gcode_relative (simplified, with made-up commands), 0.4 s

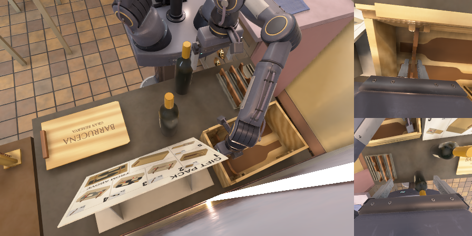R 376 -34 1124, 0 0 -100, 0 -100 0, 110. L 610 -23 843, 0 0 -100, -7 100 0, 22. Base. Camera 721 -296 1625, -36 17 -92, 34 94 4

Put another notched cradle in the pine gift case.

T2 G91 G1 X0.5 Y0.9 Z10.2 A0.0 B0.1 C0.0 S31.6
